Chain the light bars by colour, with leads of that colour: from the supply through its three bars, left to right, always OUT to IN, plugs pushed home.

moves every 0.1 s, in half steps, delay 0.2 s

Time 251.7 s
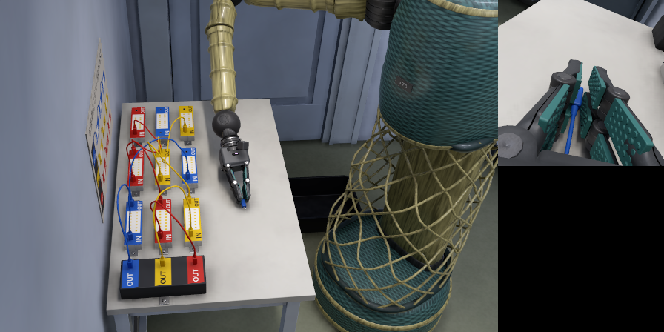C543 R508792547523541412403500475011e493711704

R481476515513486503500e492426485
R479476518514486505500e493424481
R479478518519482506500e491412468
R479486518526476510500e490410454
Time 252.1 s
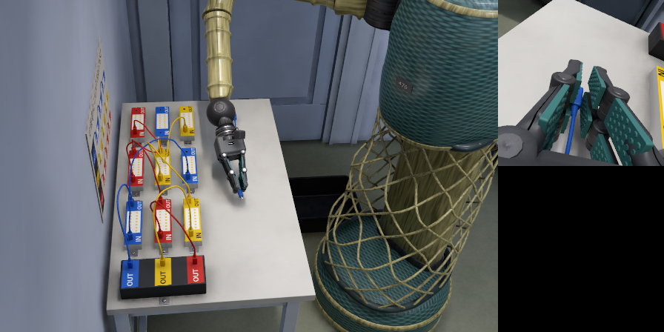C543 R505785550528547417405500468011e491696702

R477490520531472514500e492414451
R475492523535468518500e493406435
R472490529538462523500e496392417
R471492530540460527500e501392408
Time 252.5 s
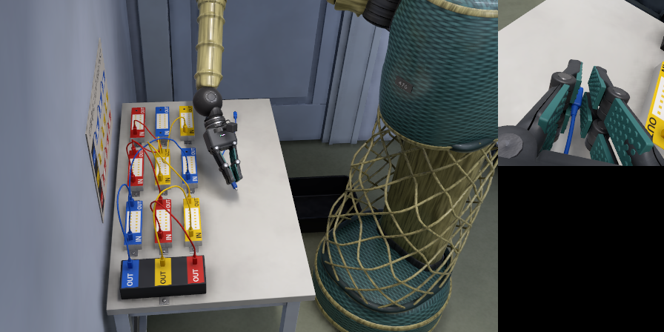C543 R500783555537564432413499452011e490678692

R472494532537460530500e508398409
R473494534535460533500e514402411
R473494537533460535500e520408414
R474494539529460536500
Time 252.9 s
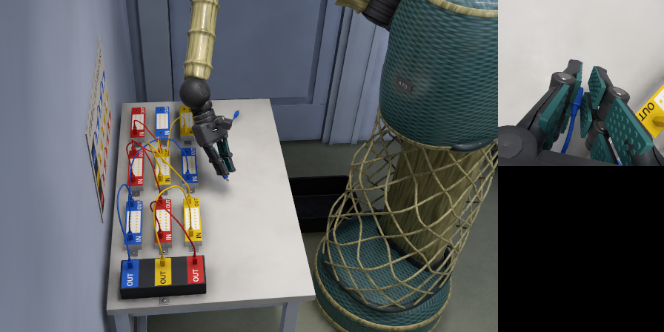C543 R494781562537585463430499428011e492657675

R476496540527460539500
R476498540525460541500
R476498543521460543500e540418421
R473498546517460544500e543422429
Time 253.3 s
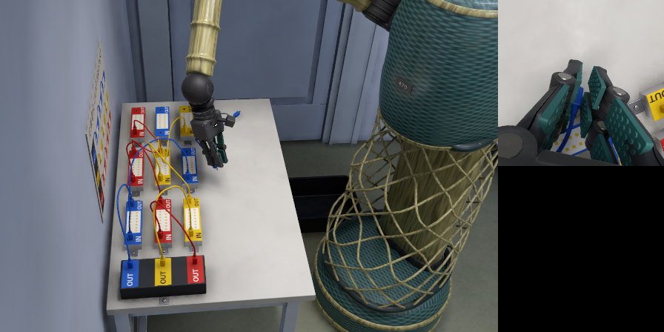C543 R488780571518598489454499411011e498638659

R472500547514460544500e545430430
R474500541511464539500e548438427
R478500537507468535500e549444420
R477500536505472534500e543456429
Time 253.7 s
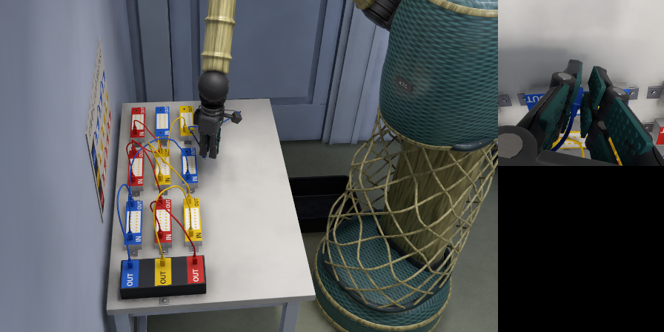C543 R482781581487599501482499402011e507624646

R477504538503474530500e521480470
R473506543500476527500e488508538
R470508543499480523500
R475518531499490513500
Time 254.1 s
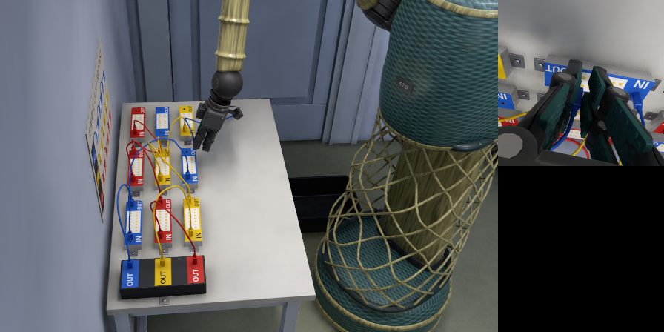C543 R476781589465594499503500400011e511619642

R484524518500496506500
R495514503
R500504500
hold
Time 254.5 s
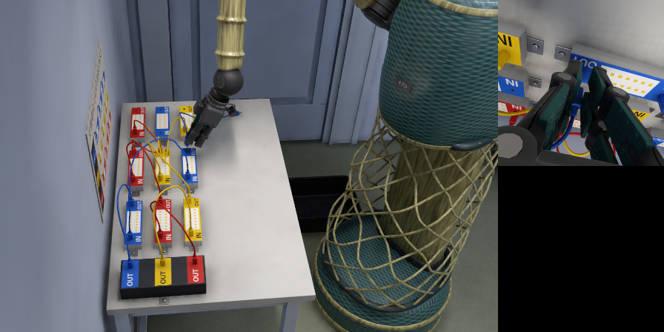C543 R471785595457590495510500401011e506625649

R502500501
hold
hold
hold
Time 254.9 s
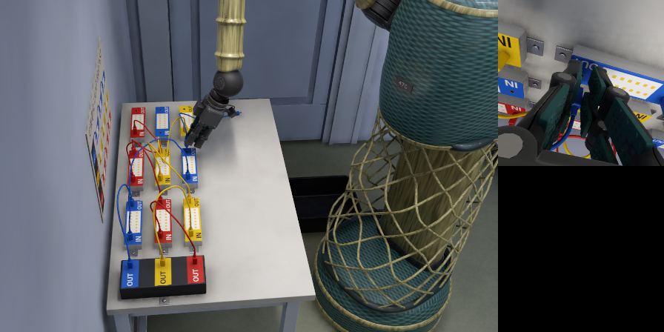C543 R471785595457590495510500401011e506625650

R501502498
R500506497
R500510497
R500510497
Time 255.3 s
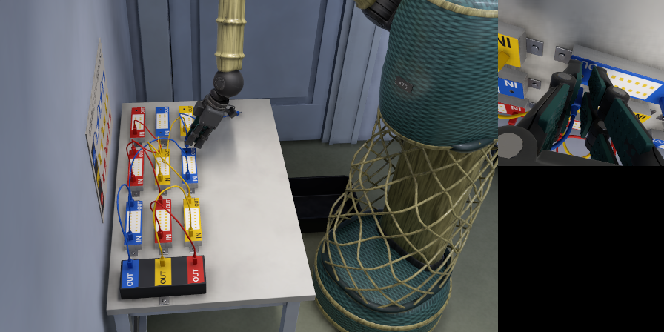C543 R471785595457590495510500401011e506626649

R501510498
R502510501
R500510500
R500510500
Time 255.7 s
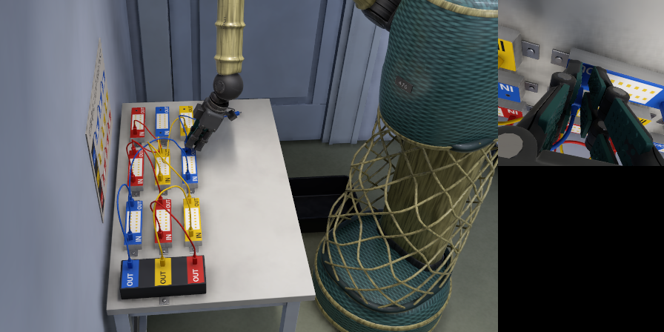C543 R471788595457590495510500401011e504628649

R501512498
R501514498
R501516498
R501518498
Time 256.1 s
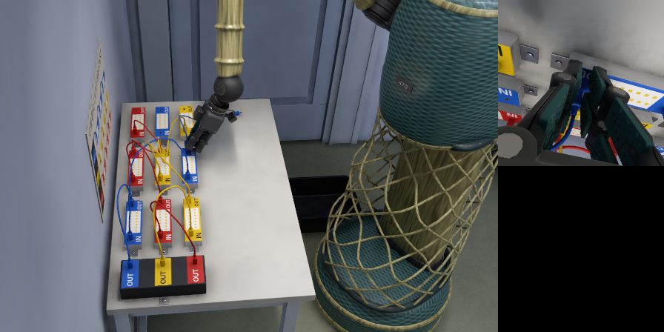C543 R471790595456590495510500401011e503630650

R501520498e494512489
R500522500
R501522498
R501526498
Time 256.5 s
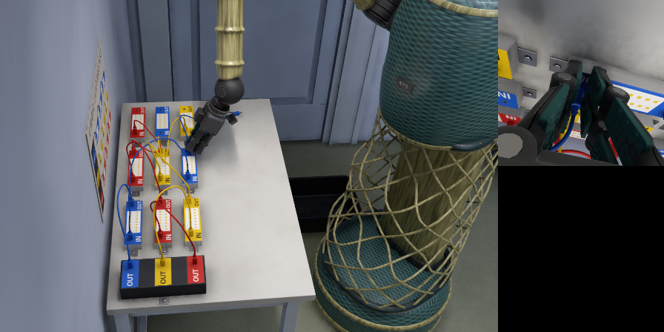C543 R471791595456589495510500401011e502631649

R500530500
R500534500
R498500499500500500500
hold
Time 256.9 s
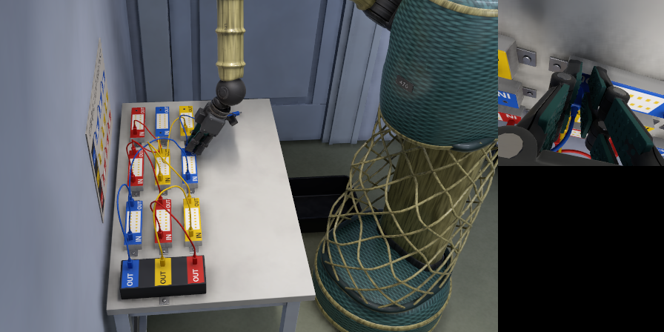C543 R471792595454589495510500401011e501633650

hold
hold
hold
hold
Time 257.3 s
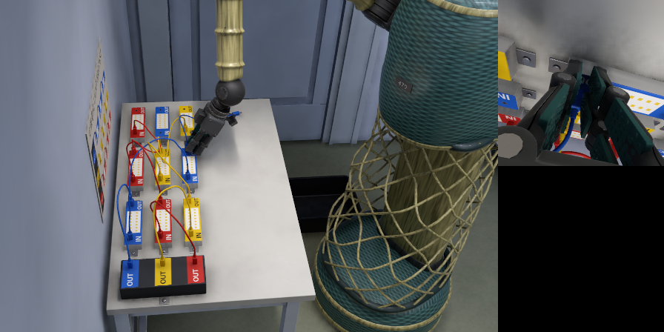C543 R471792595454589496510500400011e501633650

R498500499
R498502499
R498502499500500500500
hold
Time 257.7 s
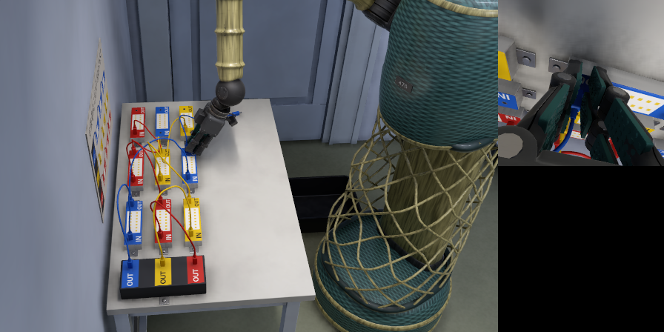C543 R471792595454589495510500400011e501633650

hold
R500500500
hold
hold
